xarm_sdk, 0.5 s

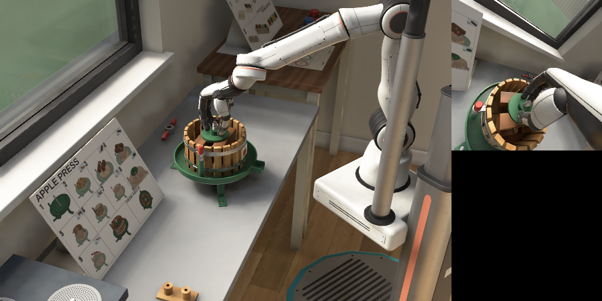R 457 367 193, 1 1 -100, 100 5 1, 31, tips 22 41 176, 34 93 178, 9 93 177, -14 61 80, -31 59 73. Base. Camera -811 1271 1148, 67 -50 -56, -60 -80 0
arm.set_servo_cartesian([457.2, 367.1, 193.2, 179.2, -0.6, 92.6])
arm.set_gripper_position(191)
arm.move_thumb(21.8, 41.1, 175.7)
arm.move_index(34.0, 93.2, 177.9)
arm.move_middle(8.6, 92.9, 177.2)
arm.move_ring(-14.1, 61.2, 79.7)
arm.move_little(-31.0, 59.0, 72.5)
base.move(0.0, 0.0, 0.0)

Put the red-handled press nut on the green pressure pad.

arm.set_servo_cartesian([459.7, 366.4, 225.2, 178.9, -0.9, 93.7])
arm.set_gripper_position(267)
arm.move_thumb(21.6, 34.2, 176.3)
arm.move_index(34.0, 99.3, 177.9)
arm.move_middle(8.6, 99.5, 177.4)
arm.move_ring(-13.9, 58.2, 89.0)
arm.move_little(-30.1, 55.5, 81.9)
base.move(-0.2, 0.1, 0.0)
